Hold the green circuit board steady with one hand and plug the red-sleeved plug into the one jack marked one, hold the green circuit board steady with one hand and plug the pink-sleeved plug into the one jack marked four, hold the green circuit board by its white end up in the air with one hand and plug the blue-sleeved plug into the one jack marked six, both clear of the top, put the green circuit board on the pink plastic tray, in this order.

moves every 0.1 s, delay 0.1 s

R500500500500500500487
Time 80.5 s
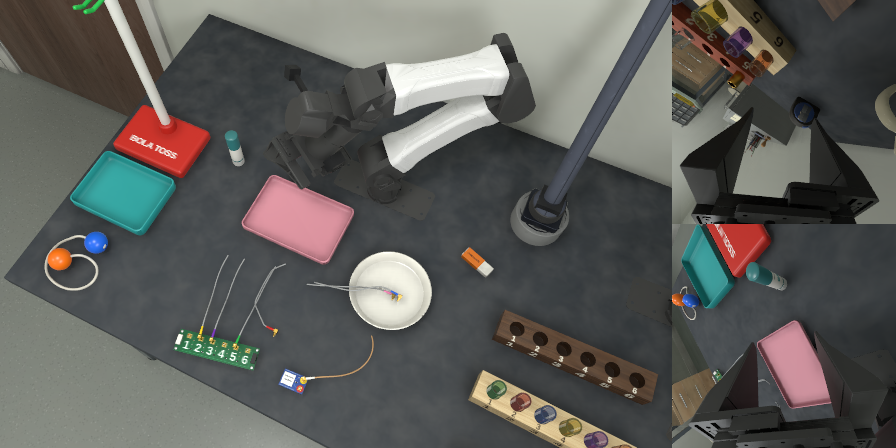C564 R472735400451587505569535564075 L629735272471578444594535500075

R498497493499498498500 L498498500499502499500
R494493482498496495500 L494496501497505497500
R490487465497492490500 L489492501494510494500
R487481449496489487500 L484488502491514491500
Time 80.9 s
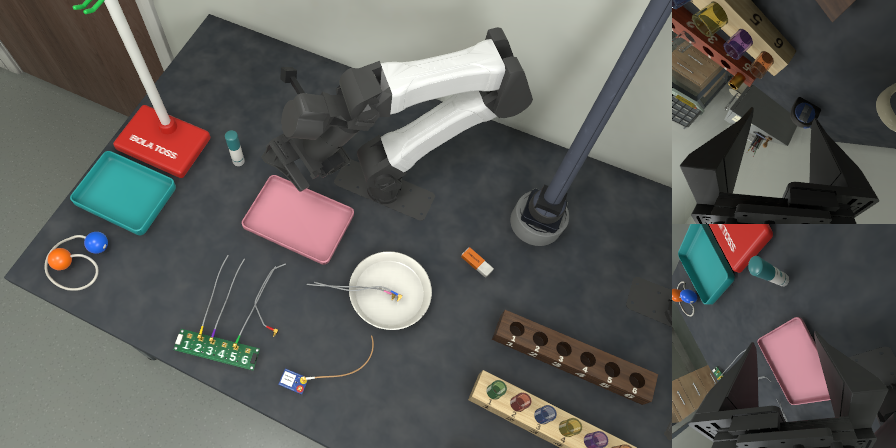C564 R471735397455589503568533566075 L628735273471578444594533497075

R486480439497487486500 L482484501489517490500
R488483435499486486500 L481483502488518489500
R490487433500486486500 L482483502488518488500
R492492432502486487500 L483485503488518488500
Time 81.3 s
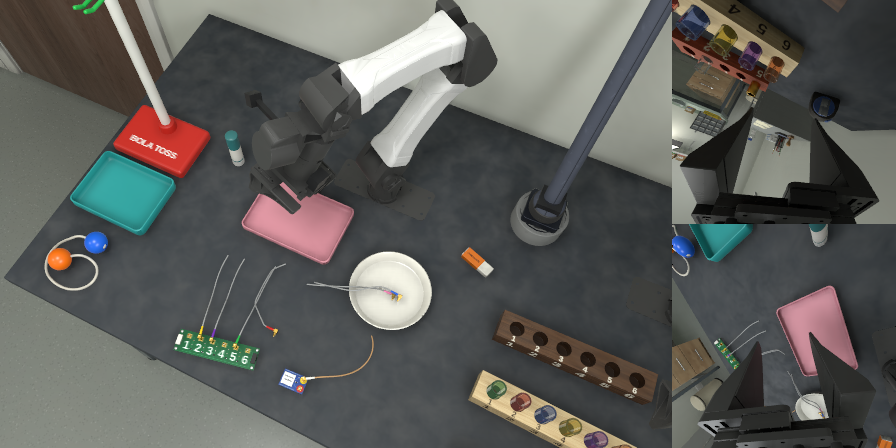C564 R466728377470595494561524575062 L622732274469575442595520475075

R494493431502487489500 L484487504488517488500
R497496429503487491500 L485489505489517487500
R499500428504487492500 L486489505489517487500
R501506428505487493500 L487488505489517487500
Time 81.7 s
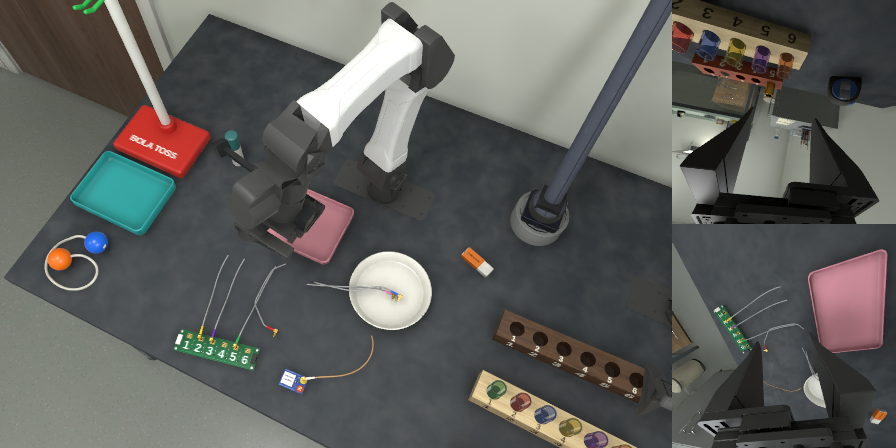C564 R464726354483598493550515585062 L617728276467572439589502454075

R502510430505488494500 L487489506488517487500
R504514433505488495500 L487489507488517487500
R504519435505488496500 L486488508488518488500
R504525437505489497500 L485487508489518488500
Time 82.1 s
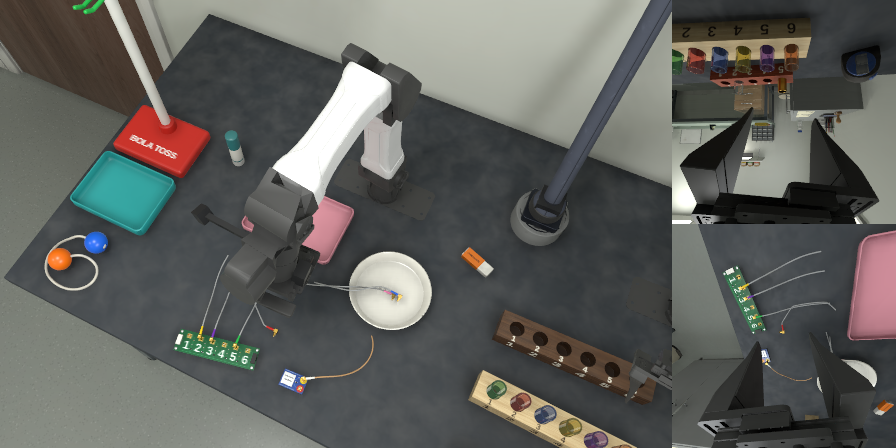C564 R464729331490599496537508592062 L613725279465569437577482438075

R504532442505491497500 L484487509489518489500
R504540448505492498500 L484485510488518489500
R503542461503494499500 L485485510489516491500
R500537475 L487486508491512493500
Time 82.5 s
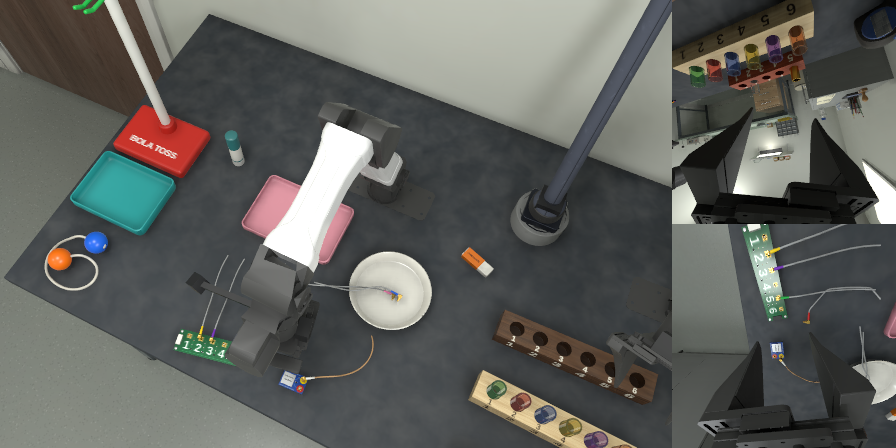C564 R464740312493600501527501596062 L607721282459565436559465427075

R498525486 L492490505494508495500
R499515493500499501500 L496493503496504497500
hold
hold
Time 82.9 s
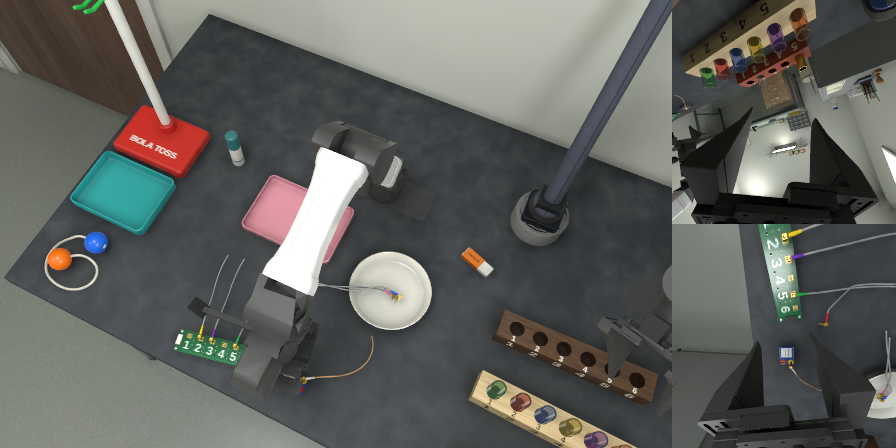C564 R464746307492600499526503597062 L605719284456563436550458425075

R501511502
R499522504503500498500
R497534507504500496500
R496539507504500496500
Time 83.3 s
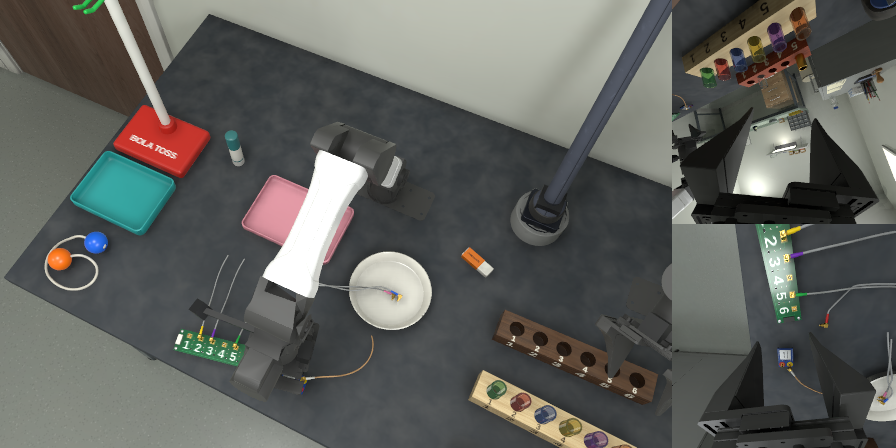C564 R464749308493600500526501597062 L605719284456563436550458424075

R495538509503501496500
R495533507
R497529505
R499522503
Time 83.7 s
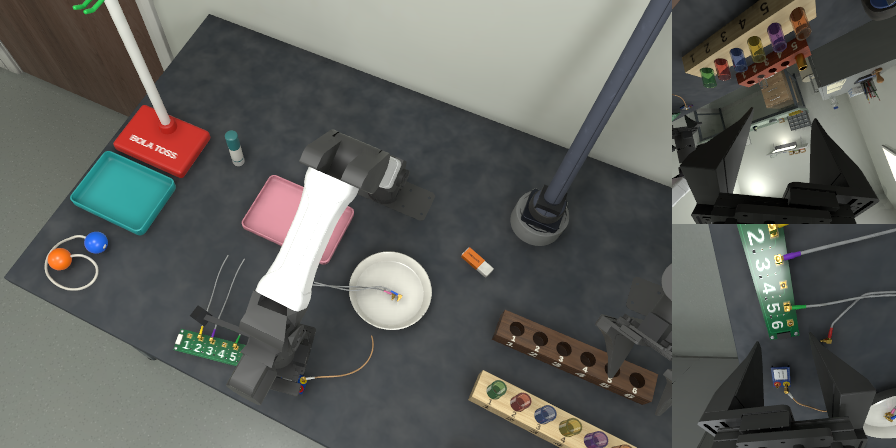C564 R462760310496600503527498596062 L605719284456563436550458424075

hold
R500509502
hold
R500507502502499498460
R500507502501499498460
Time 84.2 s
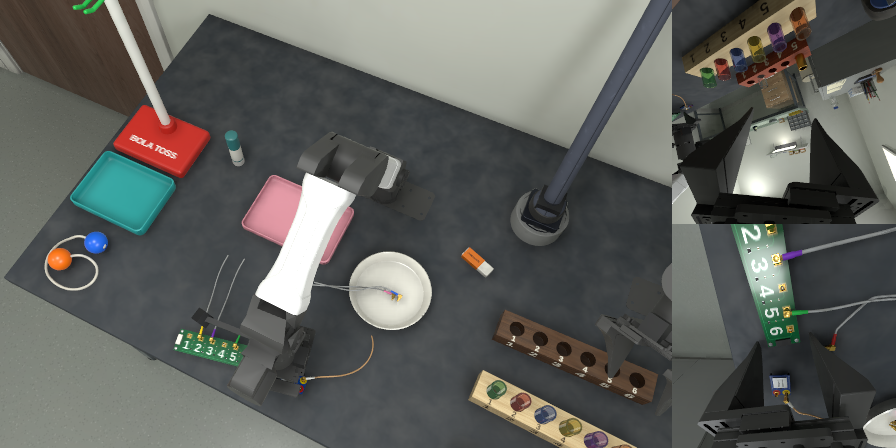C564 R462763310496600503527498596062 L605719284456563436550458424075

R500506502501500499460
R500505501501500499460
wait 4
R500495501 L500497499499500499461
R501483502501501499500 L500497499499501499500
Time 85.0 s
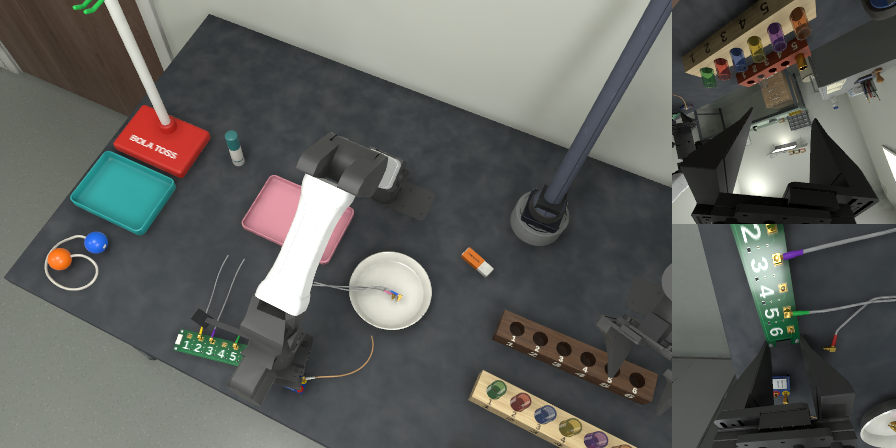C564 R462763310496600503526498596039 L605719284456563436550458424075

R504464503500504501500 L498497500499503498500
R507448504498509503500 L497498501498505496500
R512436506495515506500 L495498503497507494500
R517432507493519508500 L494497504497509492500
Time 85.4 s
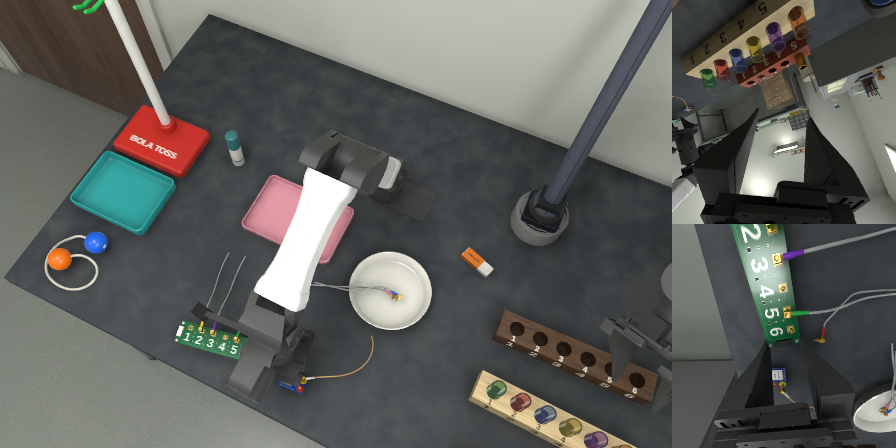C564 R464756312498600506530495595039 L604719284456563436548456424051

R522438509492521508500 L493497505497511491500
R524447512493523507500 L493497505496511491500
R525456514494523505500 L493497506496512491500
R526463515494524503500 L492497506496512491500
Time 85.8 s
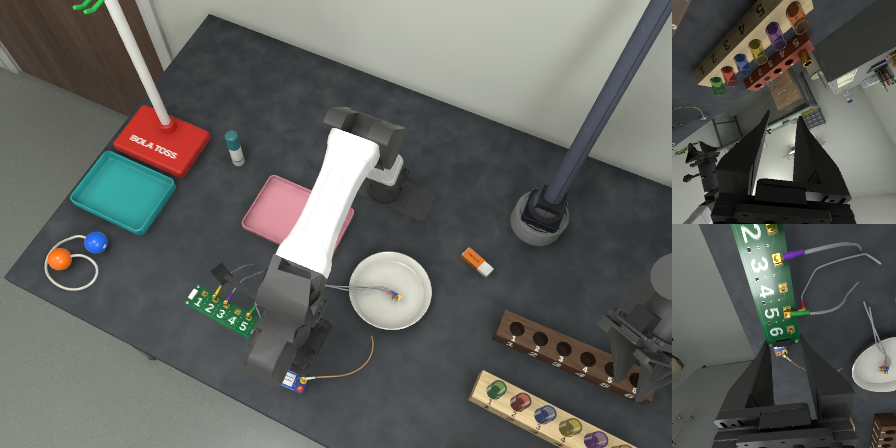C564 R471738315491600500552504585039 L602718286455565439535449421036

R527469514493524502500 L492496506495511491500
R526473514493524500500 L492496506495511491500
R527478512493524499500 L493496506495511491500
R528483512495524497500 L494496505495512491500
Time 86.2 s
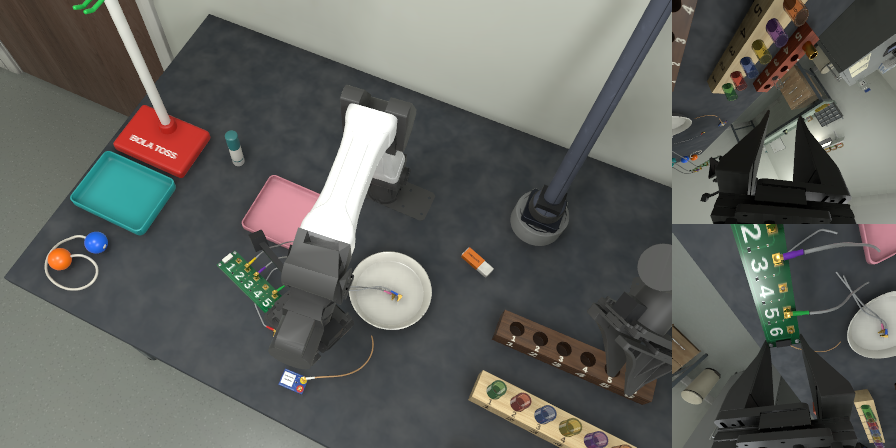C564 R480729319490599497573510567039 L600718288453566442519443420036

R530488511496524495500 L494495505495512492500
R530492511496524494500 L493494506495512492500
R530494509496523493500 L493493507494512492500
R530496508497523492500 L493494507494511492500
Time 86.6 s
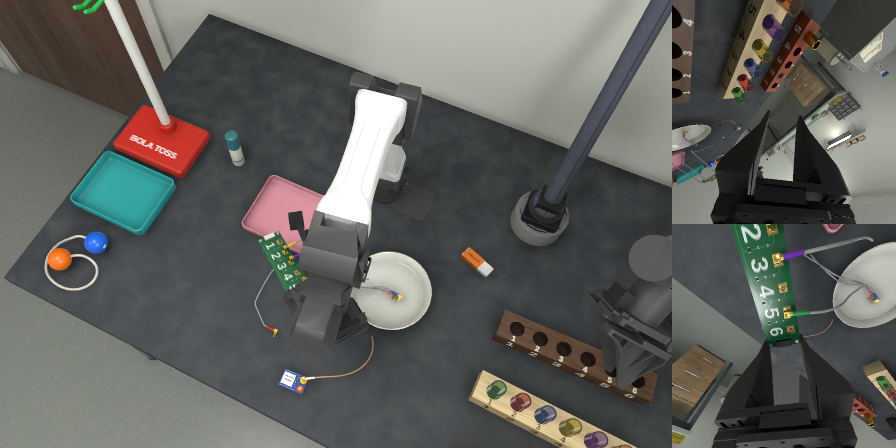C564 R489725322494600494590508543039 L598717290452568444502437422036

R530499507499523491500 L493494507494511492500
R530501506500523490500 L493494506494511492500
R531502505501522489500 L493492507493512493500
R531501504501522489500 L493491507493512493500
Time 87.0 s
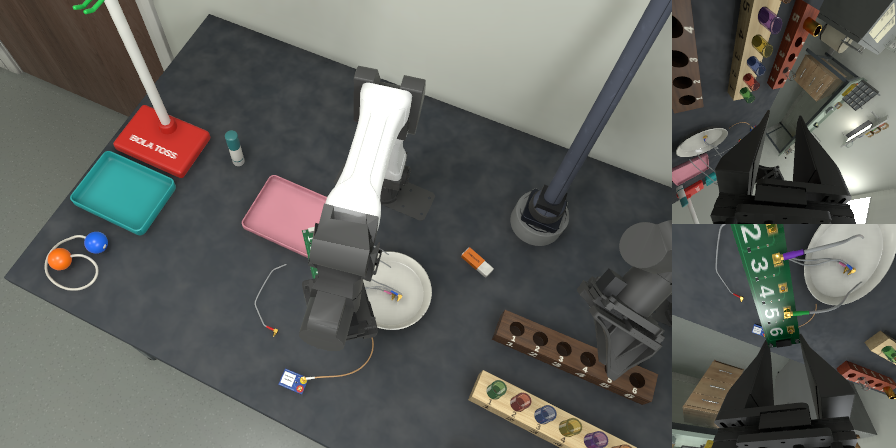C564 R498725323501600492599500517039 L596716292451569446486433427036

R531501503502521489500 L492491507493512493500
R530501501503521488500 L492490507493511493500
R529501500503521488500 L493490507492511494500
R529502500504521487500 L493490508492511494500
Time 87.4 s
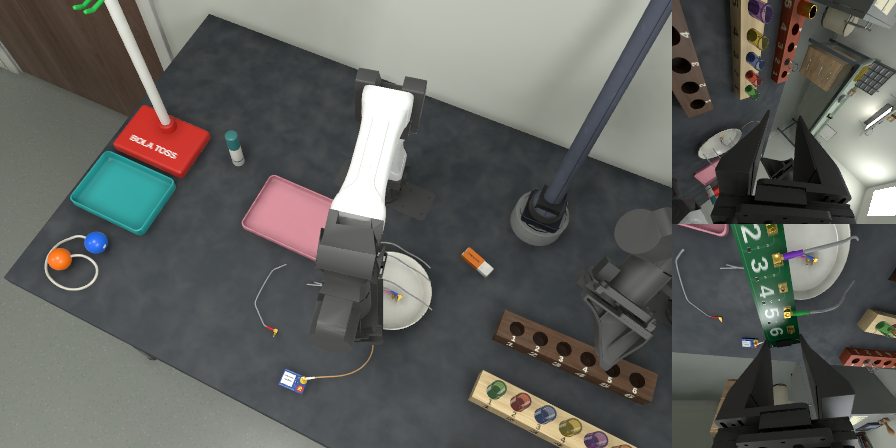C564 R508726323512599492599487491039 L594714295449568448471429435036

R528504499505521487500 L493490508492512494500
R528503497506521486500 L492489509492512494500
R527503495506520486500 L492490509492512494500
R527504493507520486500 L492490510491511495500
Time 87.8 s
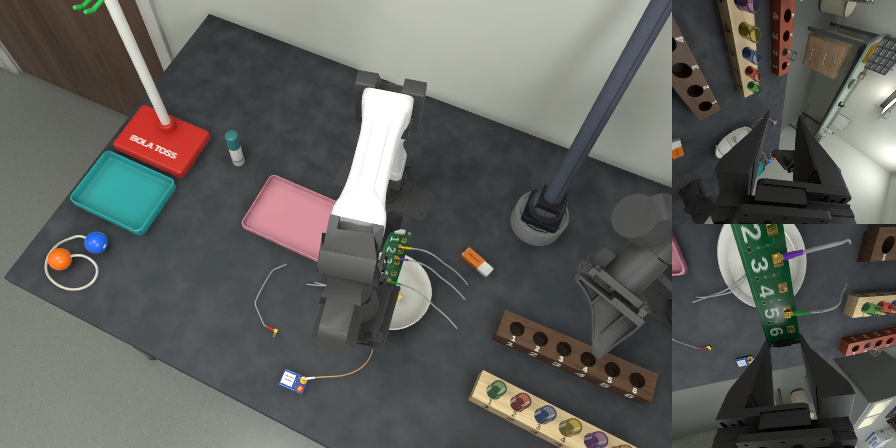C564 R517727323525597492590474466039 L591711298446567450459427446036

R526505493509519486500 L491490510491511495500
R526505493510519486500 L490489511491511495500
R524505492510519485500 L490489511491511495500
R523504491510519485500 L490489512491512496500
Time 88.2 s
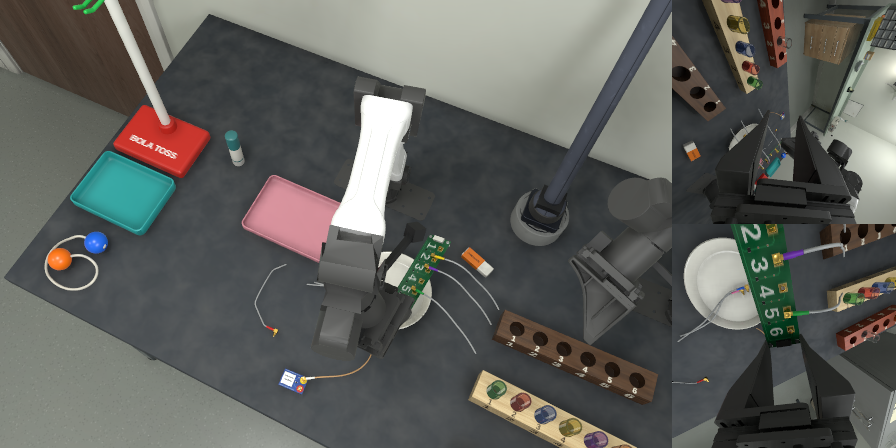C564 R525727321537592492576465445039 L588709301443566451448425459036

R522503491510519485500 L490489513491512496500
R520502491511518485500 L489488514491511496500
R520502491512518484500 L488487515490511497500
R519502490512517484500 L488488516490511497500
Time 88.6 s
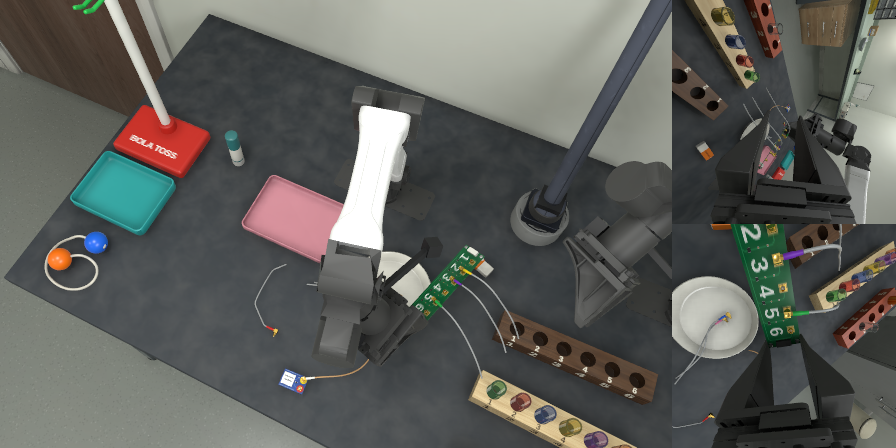C564 R531728318550586492555461426039 L585706306439564453440424474036

R517502489512517483500 L487488517490512497500
R515501488513517484500 L485487519490512498500
R513501488513517483500 L484487520491511499500
R511501487514517483500 L483487521491511499500
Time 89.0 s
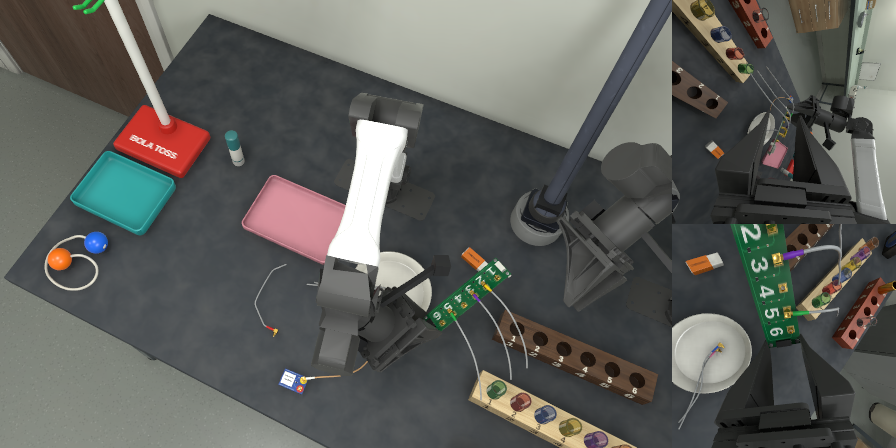C564 R537728314563577492533464413039 L582703312436561454435425491036

R509501487514517483500 L482487522490511500500
R507502486514516484500 L482488522490511500500
R505501488512513486500 L484489520492510500500
R503501491509510489500 L488490516494507501500
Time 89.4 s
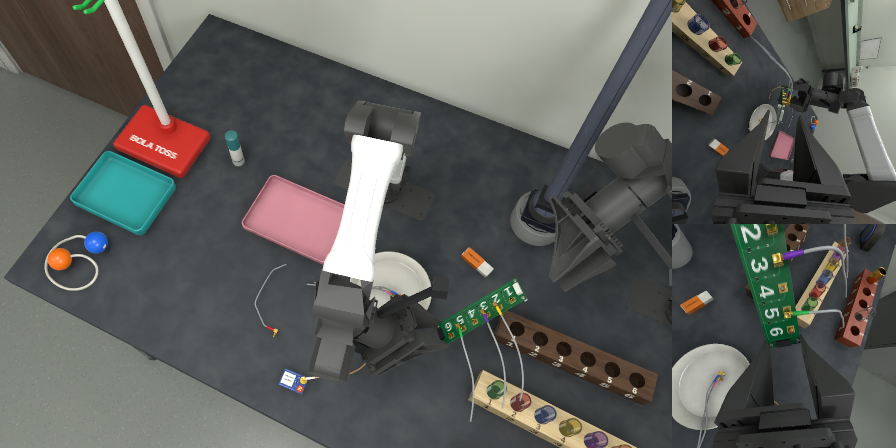C564 R540728310574567489510474404039 L577700319431558457433426508036

R502500494505506492500 L492492510
R501501496503504495500
R500501498 L496495502499501501500
hold
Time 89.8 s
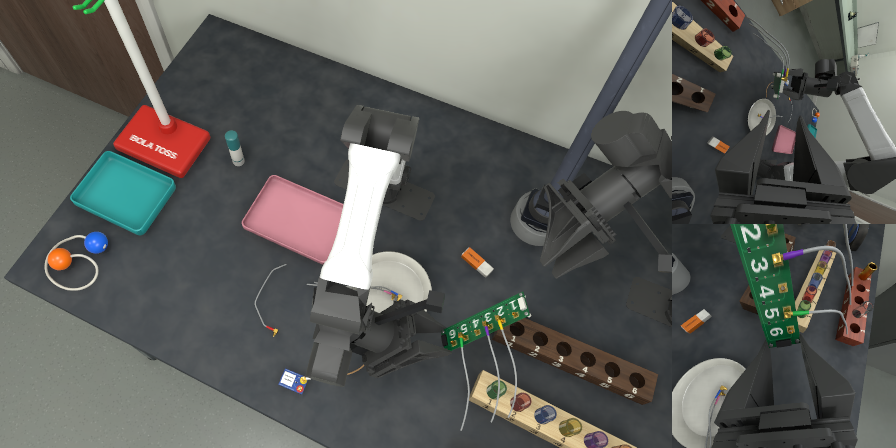C564 R541728308578562488501479402039 L574699323429556458434427515036

hold
L497495502
hold
hold
L495501498
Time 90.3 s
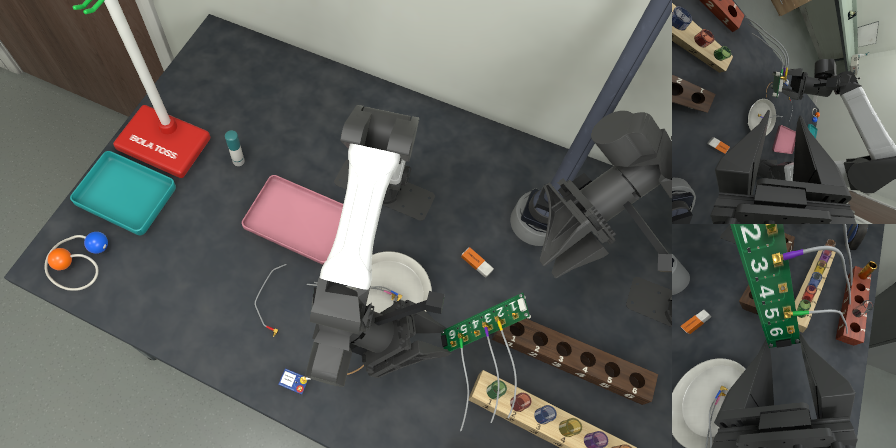C564 R541728308578562488501480402039 L574699323429556458433427516036

L493508494499500502500
L489518489
L486528483
L480532479
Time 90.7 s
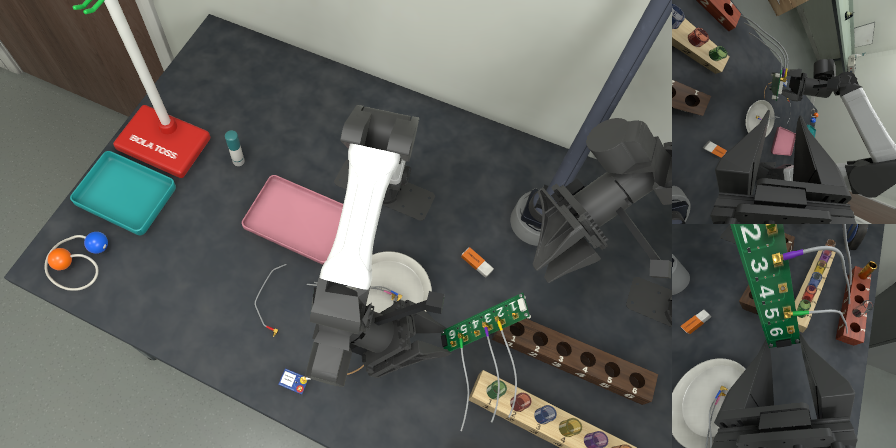C564 R541728308578562488501480402039 L572702321428555458435426516036

L475532479
L474529482499500499500
L477524485
L482519489
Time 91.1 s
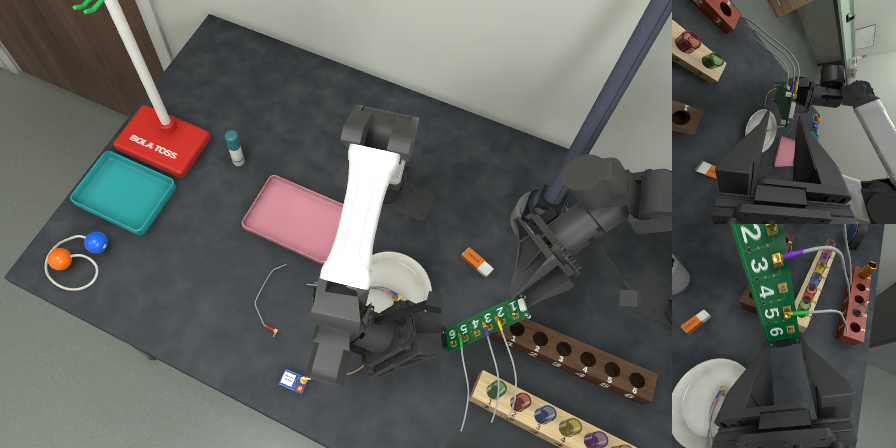C564 R541728308578562488501480402039 L564711314428554457435426516036

L486514493500501499500
L491511496
hold
hold
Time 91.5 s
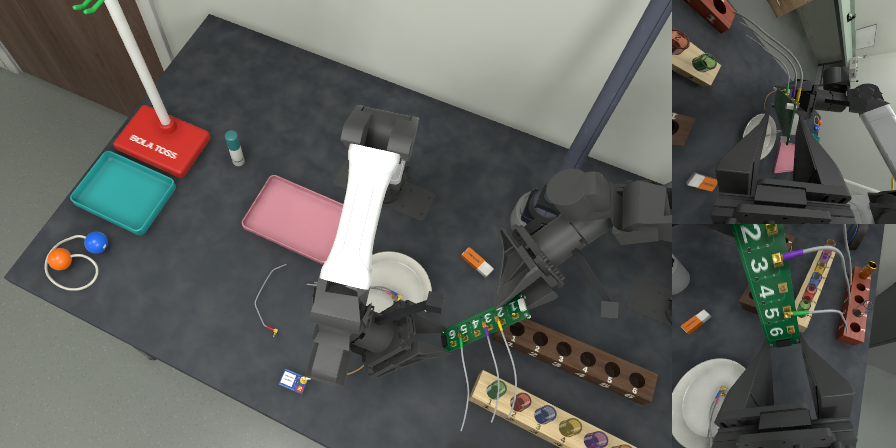C564 R541728308578562488501480402039 L560714312427554457435426516036

hold
L498506500501502498500
L496506501502504498500
L495506501502505498500
L495505502502506498500
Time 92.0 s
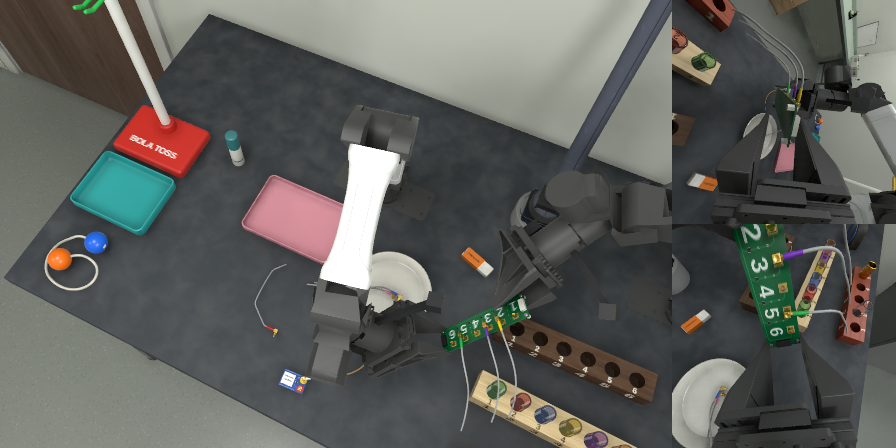C564 R541728308578562488501480402039 L559714312427555459435426516036

hold
hold
hold
hold
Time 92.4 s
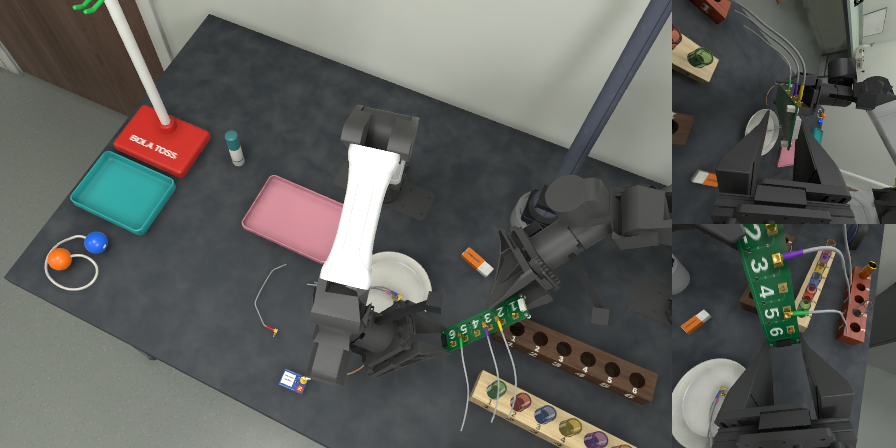C564 R541728308578562488501480402039 L558716312426557464434427518036

L500501499500501500464
hold
hold
hold
hold
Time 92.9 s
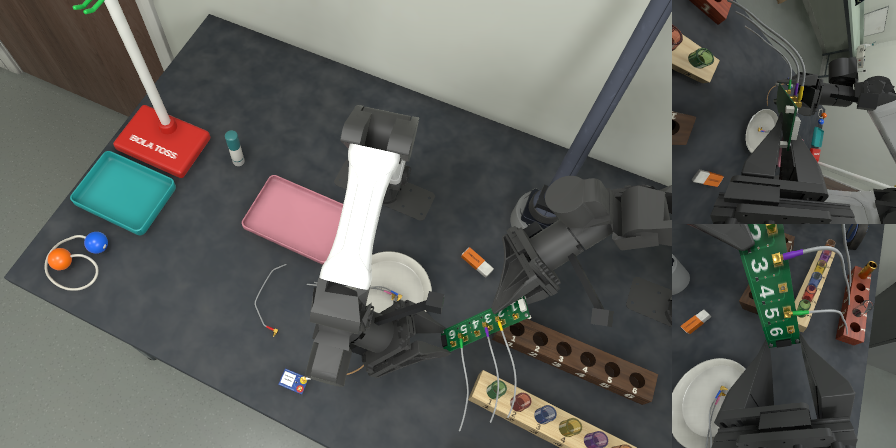C564 R541728308578562488500480402039 L558716312427558464434427518004

hold
hold
hold
R500501499501501497517
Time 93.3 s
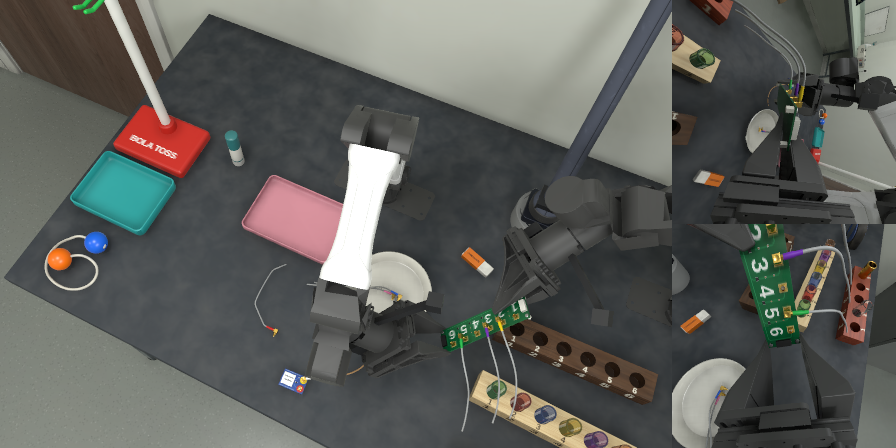C564 R541728308578562488500480402039 L558716312427558464434427518004

hold
hold
hold
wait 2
R492495501501502499500
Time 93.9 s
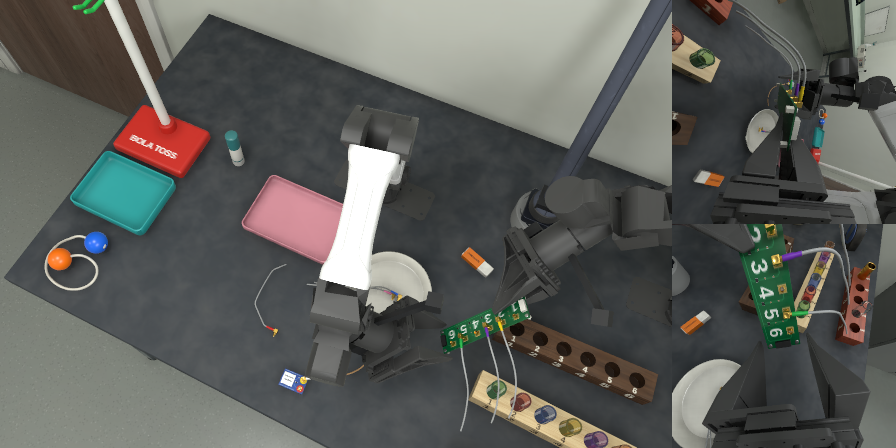C564 R541728307578561488500480402056 L558716312427558464434427518004

R481490503500503500500 L498499500501500501500
R465491504500507506500 L498499499504499503500
R452496505500510512500 L497498498508498505500
R446504507502512517500 L495495496513496508500
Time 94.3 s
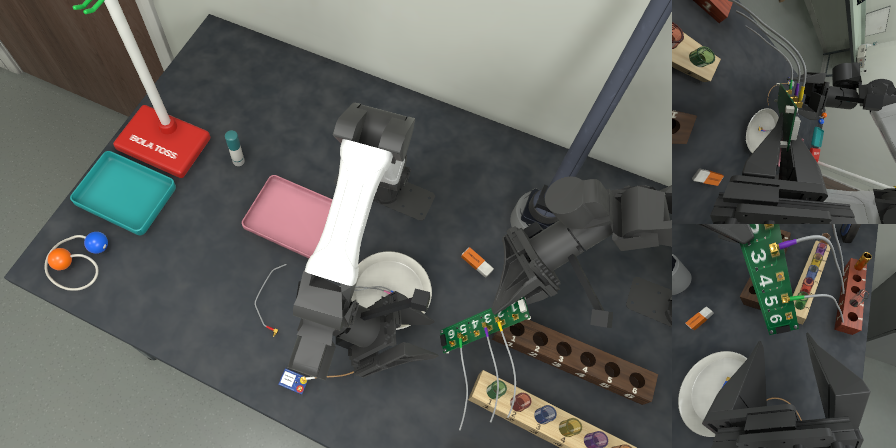C564 R534727309576563485495482402056 L558716312427558465434427516004

R445509508503513519500 L494491495517494511500
R446513510504513519500 L492486493519493514500
R445516511505514520500 L490480492519493516500
R443519513506515519500 L490476491519492518500
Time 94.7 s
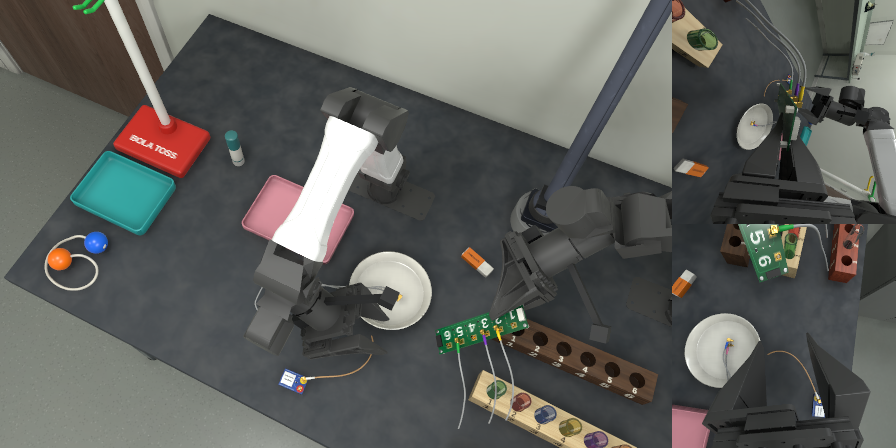C564 R515731311558578478484484403056 L557718311425559471439421497004

R442522515507515519500 L490474491519492518500
R440524517507515518500 L490474491519492518500
R439526519507515519500 L490475491519493518500
R439526520506515519500 L491475490519493518500
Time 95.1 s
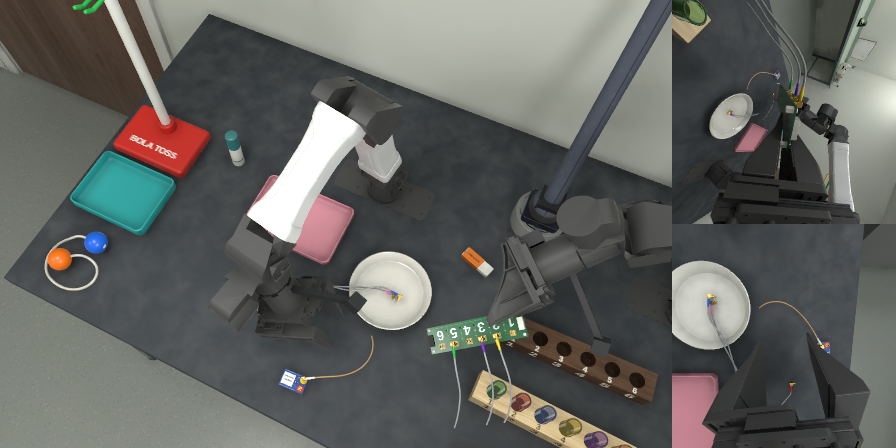C564 R496739316536591477471488405056 L555714308419553476453416473004

R440527520505515519500 L491475490519493517500
R445530520504514517500 L491474489519494517500
R453533518503512515500 L491473490518494517500
R469530512502508510500 L492473491515496516500
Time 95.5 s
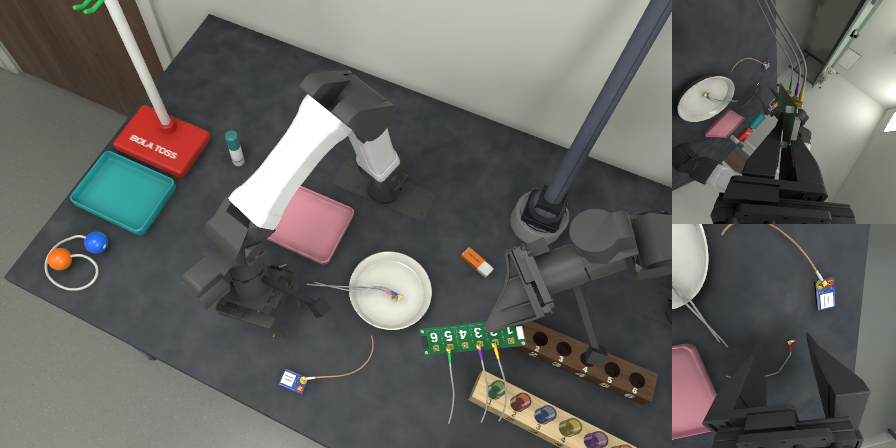C564 R476750322513597479458486410056 L553711305414546481468419451004

R483525505 L493475494511497514500
R493518502 L494477496506498511500
hold
hold
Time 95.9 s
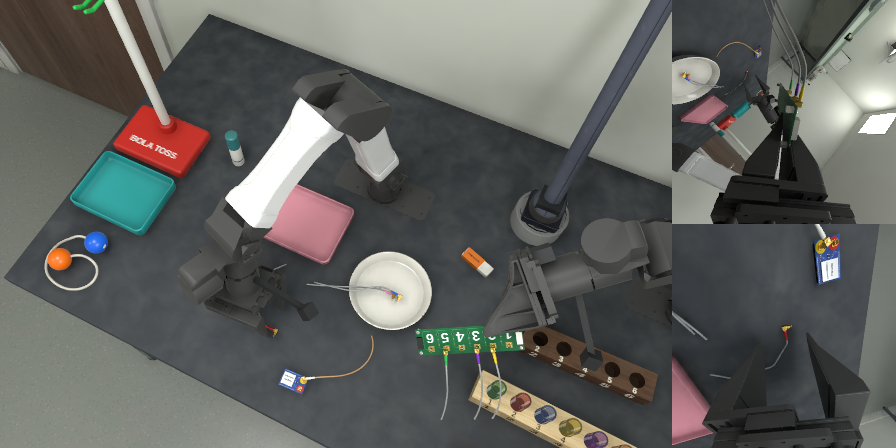C564 R470756324505598479456483412056 L551709303410541483477424440004

hold
R496514500503500499460
R494522499503499499460
R493525499502499499470
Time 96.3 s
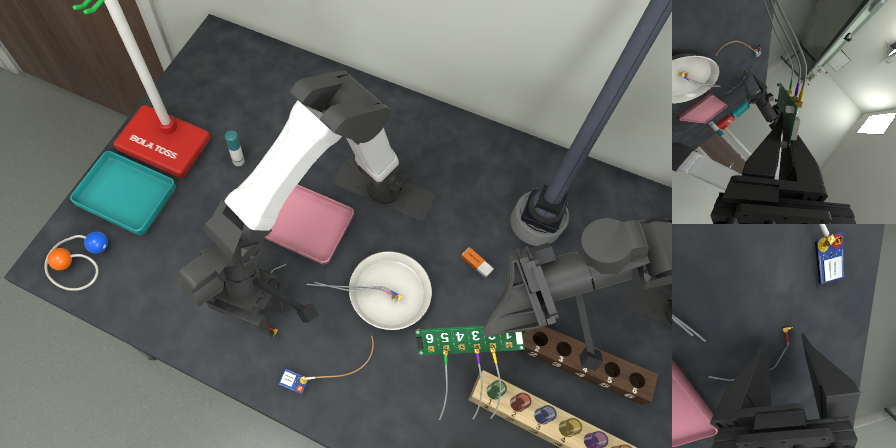C564 R470758324506598480456485412034 L551708303410541483477424439004

R493521499
R495515500500500501500
hold
hold
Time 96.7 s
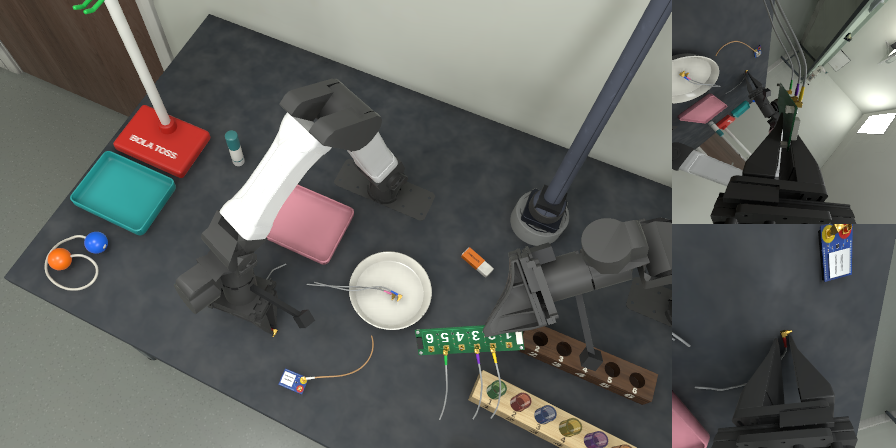C564 R469762323506598480457484411015 L551708303410541483477424439004

hold
hold
hold
hold
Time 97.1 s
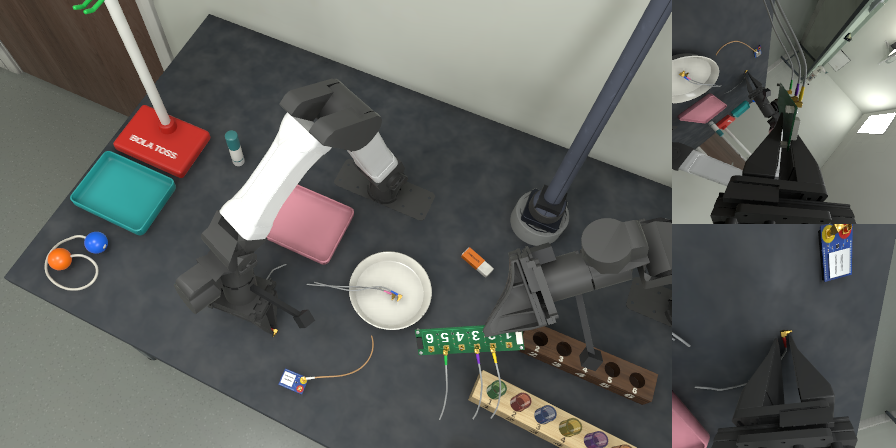C564 R469762323506598480457484411015 L551708303410541483477424439004

hold
hold
hold
hold
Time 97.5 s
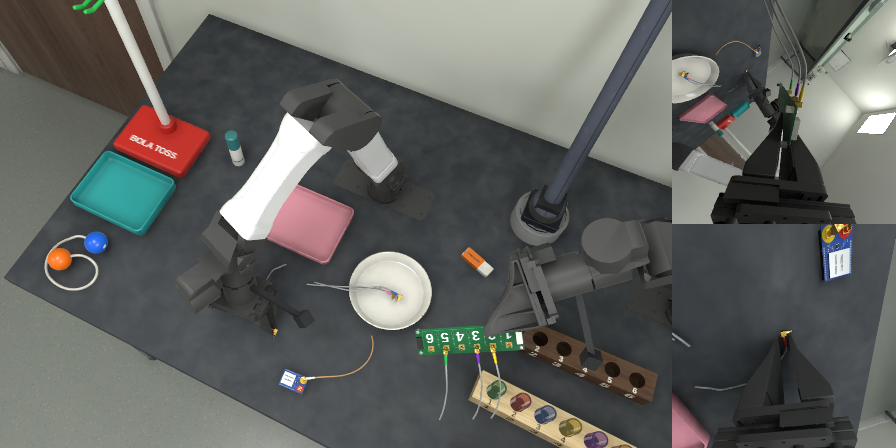C564 R469762323506598480457484411015 L551708303410541483477424439004

hold
hold
hold
hold
